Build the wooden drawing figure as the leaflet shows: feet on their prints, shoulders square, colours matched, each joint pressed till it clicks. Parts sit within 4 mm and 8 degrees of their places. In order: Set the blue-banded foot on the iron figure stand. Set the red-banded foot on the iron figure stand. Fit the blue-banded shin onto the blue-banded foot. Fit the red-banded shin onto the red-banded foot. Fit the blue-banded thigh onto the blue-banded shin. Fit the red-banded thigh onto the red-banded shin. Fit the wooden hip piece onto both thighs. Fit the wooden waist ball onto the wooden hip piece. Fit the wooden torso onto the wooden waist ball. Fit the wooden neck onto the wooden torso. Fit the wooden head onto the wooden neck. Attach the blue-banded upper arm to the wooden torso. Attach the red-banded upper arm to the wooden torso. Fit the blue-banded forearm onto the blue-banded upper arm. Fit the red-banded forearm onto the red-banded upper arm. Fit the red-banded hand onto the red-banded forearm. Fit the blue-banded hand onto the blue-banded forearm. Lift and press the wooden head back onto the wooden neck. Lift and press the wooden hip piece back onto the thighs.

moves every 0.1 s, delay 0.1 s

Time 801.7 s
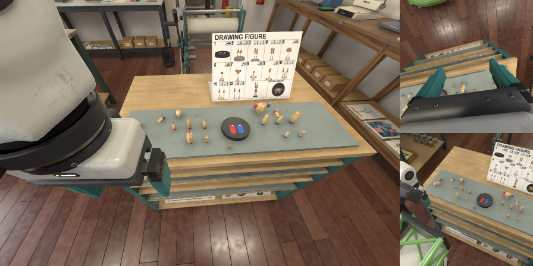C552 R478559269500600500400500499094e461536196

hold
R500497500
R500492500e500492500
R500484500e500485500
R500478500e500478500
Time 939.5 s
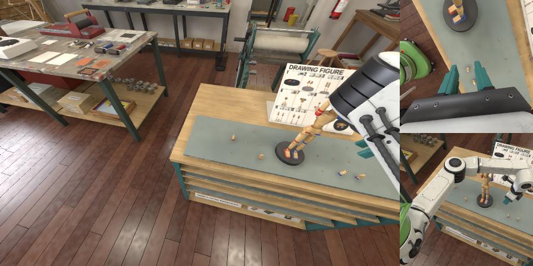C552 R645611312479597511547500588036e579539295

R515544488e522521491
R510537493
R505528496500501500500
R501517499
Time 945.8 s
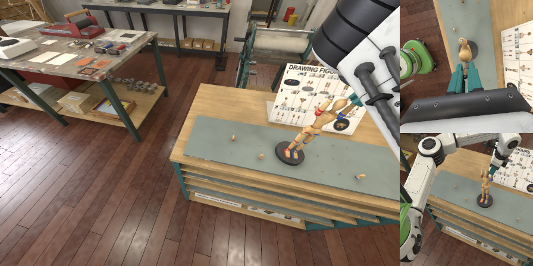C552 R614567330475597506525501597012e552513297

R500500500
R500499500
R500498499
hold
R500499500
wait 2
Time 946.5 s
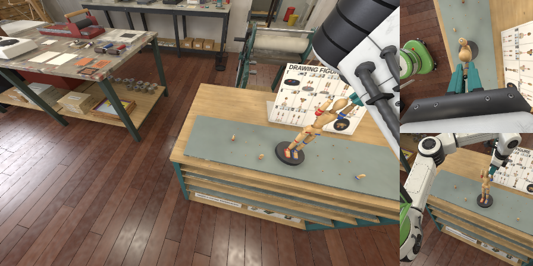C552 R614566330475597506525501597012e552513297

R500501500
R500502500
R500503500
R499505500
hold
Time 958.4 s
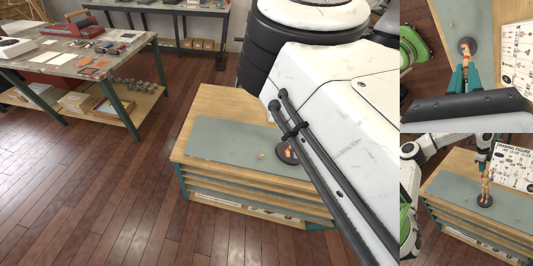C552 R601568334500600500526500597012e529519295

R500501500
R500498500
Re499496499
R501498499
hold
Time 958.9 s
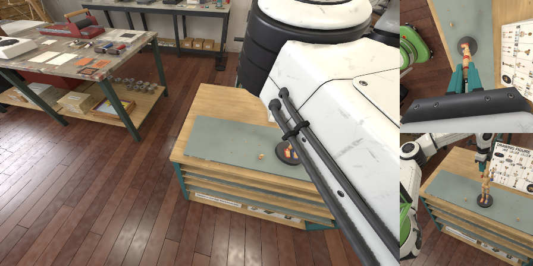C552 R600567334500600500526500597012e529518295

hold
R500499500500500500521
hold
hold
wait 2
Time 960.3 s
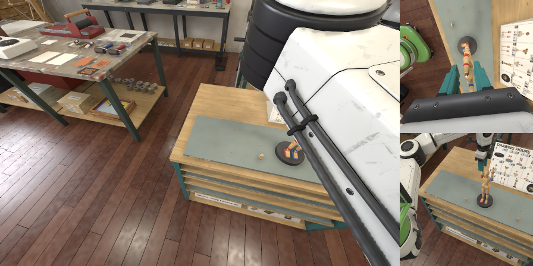C552 R600561334500600500526500597033e529515295

R490483502
R481497504e485498495
R471515505500499500500e477505494
R468528504
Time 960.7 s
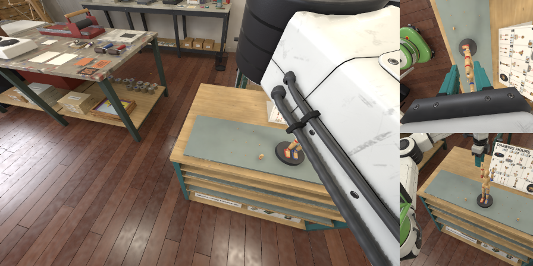C552 R593559336500600500525500597033e524514293

R471540500500499500500
R478547496
R485551492500499500500e480527494
R490552490e485525495
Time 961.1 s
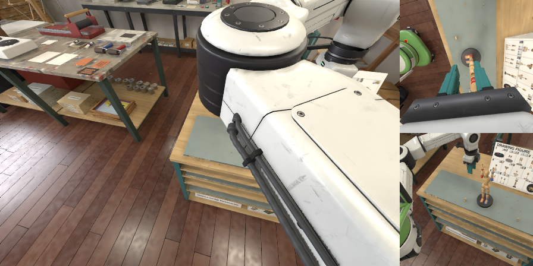C552 R583578334500600500524500597033e514525290

R491552490500499500500e487527495
R490553491e488530494
R488552492500499500500e488528493
R488552492e489528492
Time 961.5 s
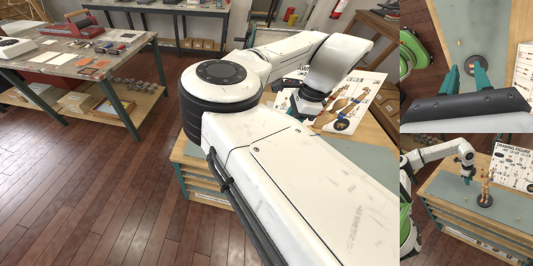C552 R579601330500600500523500597033e509537288

R488552492500499500500e490529491
R489551492e492529491
R490550492e495527492
R493546494e498525493
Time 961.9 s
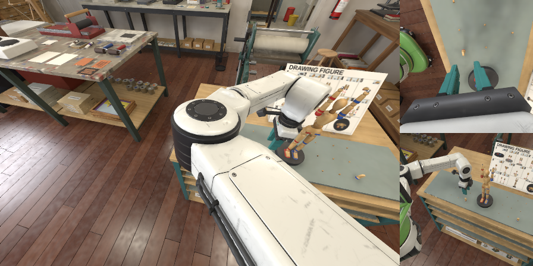C552 R574623327500600500522500598033e505549284

R496536497e500519495
R499525498
R499512499
hold
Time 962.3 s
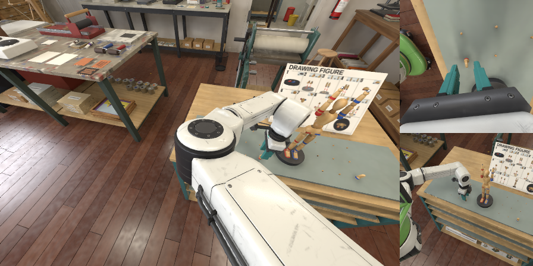C552 R573635326500600500522500598033e506556283

hold
hold
R500507500500501500500
R500515500500502500500
R500519500500502500500
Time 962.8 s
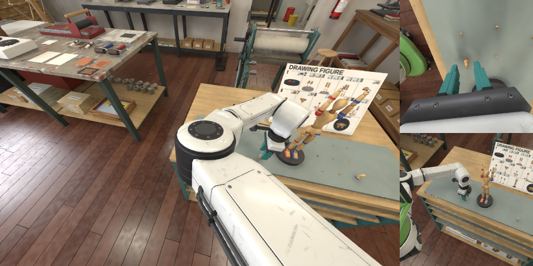C552 R573637326500600500523500597033e506557283

R500517500500502500500
R500514500
R500510500
R500505500
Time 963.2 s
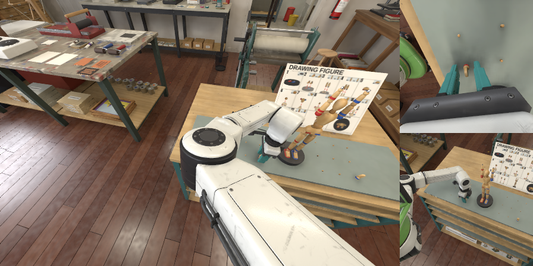C552 R573644326500600500525500597033e508561282

hold
hold
R500499500500500500467
hold
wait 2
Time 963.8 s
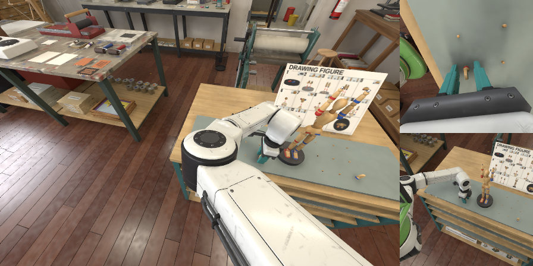C552 R573645326500600500525500597028e508561282

hold
hold
hold
hold
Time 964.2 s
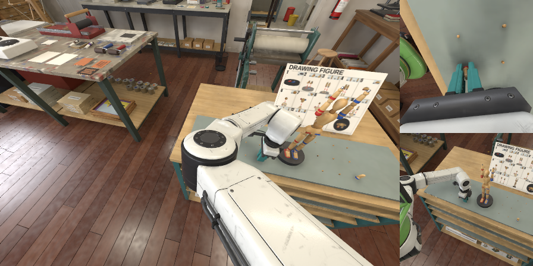C552 R573645326500600500525500597012e508561282

R500499500
R500492500
R501483500
R502471500e496482504
R503461501e495475505
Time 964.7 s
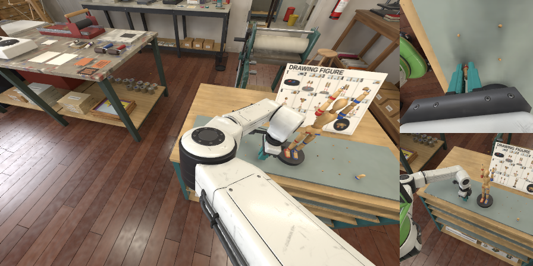C552 R573638326500600500525500597012e507557283

R505452504e497473506
R507449506e501473507
R510448506e504472508
R511448506e506472508
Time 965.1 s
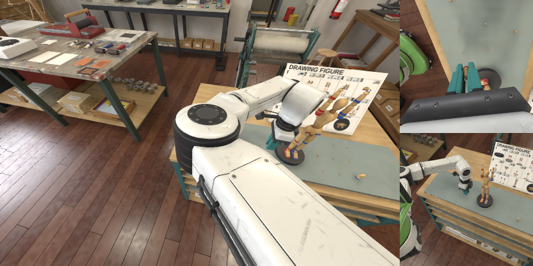C552 R576617329500600500525500597012e507545286

R511448505e508472508
R511448505e508472507
R511448506e508472506
R510448506
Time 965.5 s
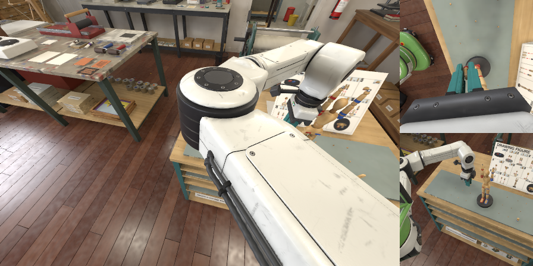C552 R581594331500600500525500597012e510533289

R508447507500501500500
R507448507e510470503
R509448507
R512449506
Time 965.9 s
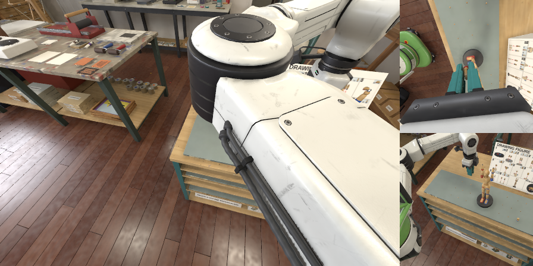C552 R584572334500600500526500597012e515521290

R518452504
R525456501e526474505
R529466498e527479505
R529477497e526486505
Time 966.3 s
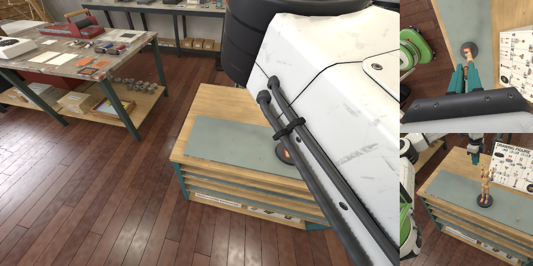C552 R594554335500600500526500597012e525511292

R522490497e519493504
R513499497
R505502499
R502501500
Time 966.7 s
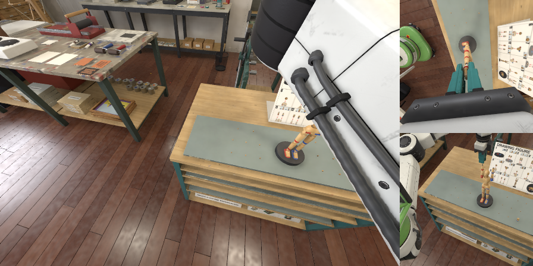C552 R600552334500600500526500597012e530510294

hold
hold
R500505499
R500510499500499500500
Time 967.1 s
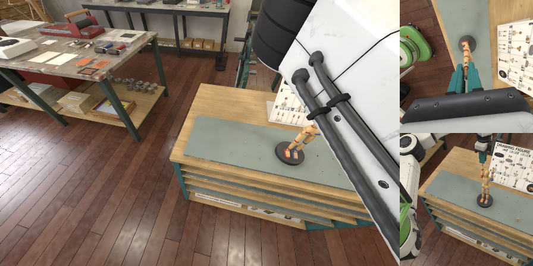C552 R601553334500600500526500597012e530510294

R500511500
R500509500
R500507499
R500506500
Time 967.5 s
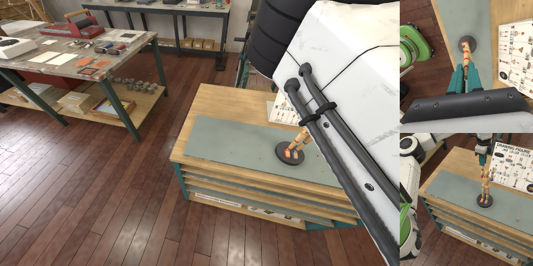C552 R601557334500600500525500597012e530513294

R500506500
R500506500
R500504500
hold
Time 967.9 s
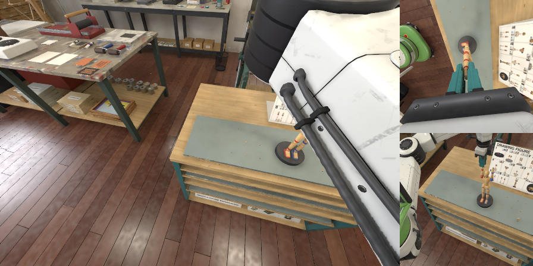C552 R600558334500600500525500597012e530514294

hold
R500500499
R499498499
hold
R500498500
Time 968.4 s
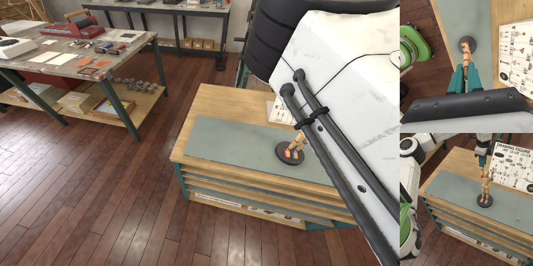C552 R600558334500600500525500597012e529513294

hold
hold
R500499500500500500521
hold
hold
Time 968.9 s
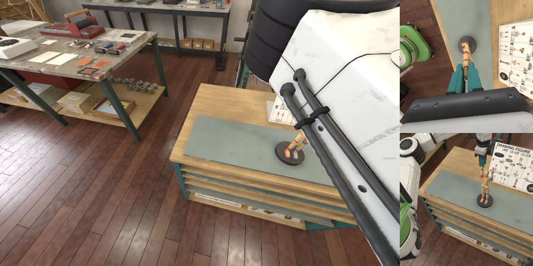C552 R600558334500600500525500597012e530513294

hold
hold
hold
R500498499
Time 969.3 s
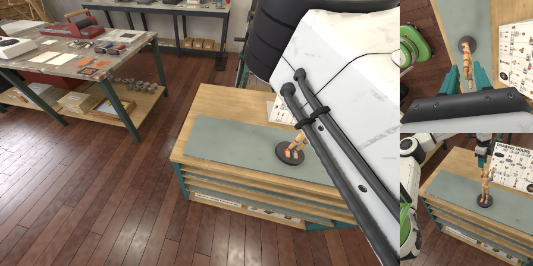C552 R600558334500600500525500597033e530513294

R500492499
R501484500
R504479499
R510479497e511485499
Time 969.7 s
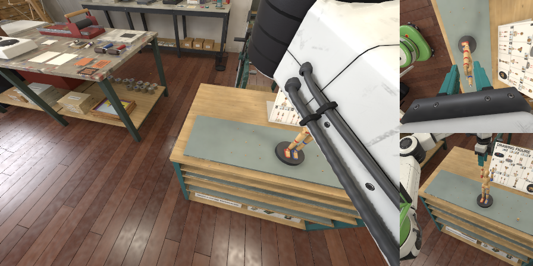C552 R601552334500600500525500597033e531511294

R522488494
R535500491
R544512488
R546519486e534508506
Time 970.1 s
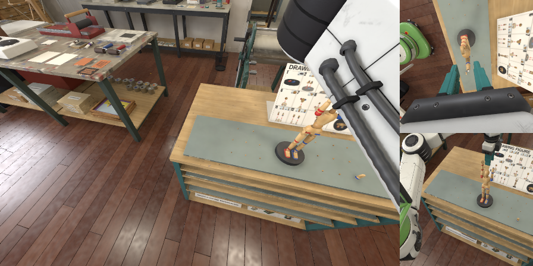C552 R614551330500600500525500597033e542510296

R545526484e532510505
R541532482
R537537482
R533540481
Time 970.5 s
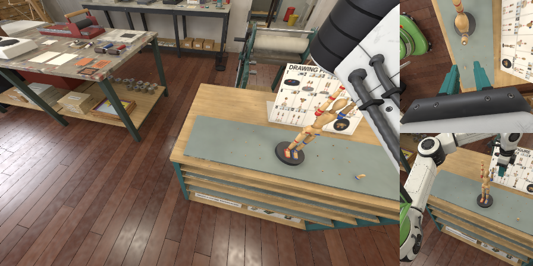C552 R632565323500600500525500597033e555516298

R530542481e521521502
R527544481e519521501
R527544481500499499500e520521500
R527544482e521523499
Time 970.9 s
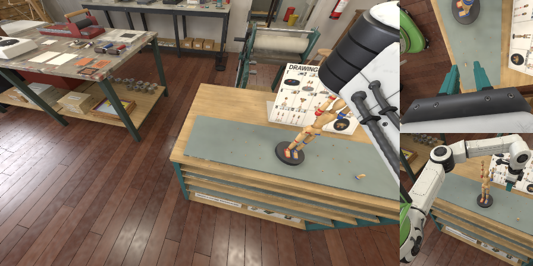C552 R644583315500600500525500597033e564525298

R527544483
R527545484
R527546485
R526546487
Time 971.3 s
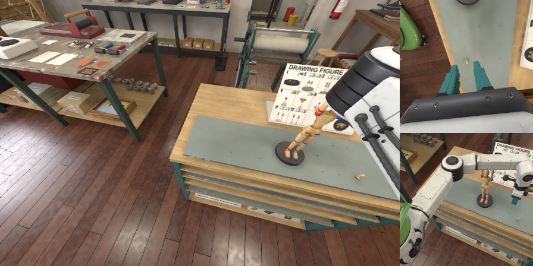C552 R656603308500600500524500597033e575537296

R525547489e526525490
R523548491e527523489
R519548493
R513545495
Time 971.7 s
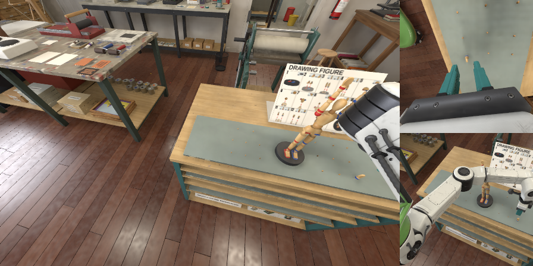C552 R666623304500600499524501597033e586548292

R507535497
R503525499
R501513500
hold
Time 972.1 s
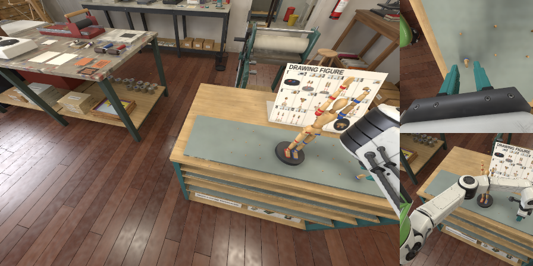C552 R668635304500600500524500597033e589555289

hold
hold
R500507500500499500500
R500514500
R500518499500499500500
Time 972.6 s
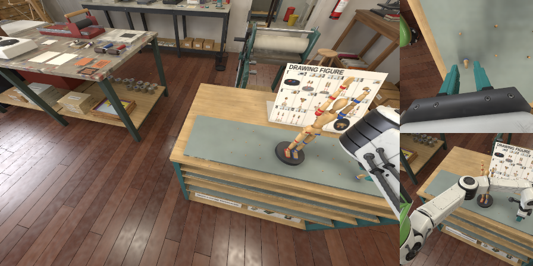C552 R668637304500600500524500597033e590556288

R500517499
R500515500e504506496
R500510500e504501498
R500505500e502501499
